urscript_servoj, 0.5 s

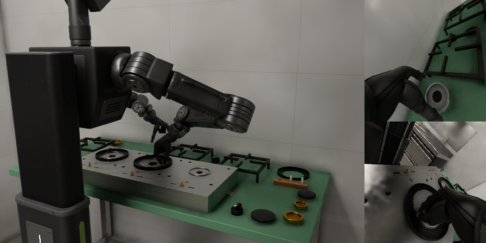R joints 46 57 -76 120 90 -59 -58, 318 -123 79, -2 0 -100, -35 94 0, 0, tips 13 33 105, 20 46 105, 5 45 105, -8 35 51, -18 34 47. L joints 80 27 -109 84 60 -33 36, 574 40 80, 0 0 -100, -76 64 0, 81, tips 13 10 103, 20 -88 105, 6 -88 105, -8 -34 55, -18 -33 50. Torso joints 782. Base. Camera -738 -784 521, 86 47 -22, 48 -88 -1
servoj([0.7973, 0.9918, -1.3234, 2.1022, 1.5628, -1.0350, -1.0136]) # right
rq_move(255) # right
set_thumb([0.013, 0.033, 0.105]) # right
set_index([0.020, 0.046, 0.105]) # right
set_middle([0.005, 0.045, 0.105]) # right
set_ring([-0.008, 0.035, 0.051]) # right
set_little([-0.018, 0.034, 0.047]) # right
servoj([1.3889, 0.4766, -1.9005, 1.4710, 1.0406, -0.5676, 0.6218]) # left
rq_move(0) # left
set_thumb([0.013, 0.010, 0.103]) # left
set_index([0.020, -0.088, 0.105]) # left
set_middle([0.006, -0.088, 0.105]) # left
set_ring([-0.008, -0.034, 0.055]) # left
set_little([-0.018, -0.033, 0.050]) # left
set_torso([0.782])
set_base([0.000, 0.000, 0.0000])

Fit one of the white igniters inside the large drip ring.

servoj([0.7984, 0.9905, -1.3233, 2.1034, 1.5618, -1.0362, -1.0100]) # right
rq_move(234) # right
set_thumb([0.013, 0.029, 0.105]) # right
set_index([0.020, 0.051, 0.106]) # right
set_middle([0.005, 0.048, 0.105]) # right
set_ring([-0.008, 0.035, 0.052]) # right
set_little([-0.017, 0.033, 0.047]) # right
set_thumb([0.013, 0.009, 0.103]) # left
set_middle([0.006, -0.089, 0.105]) # left
set_base([0.000, 0.000, 0.0001])
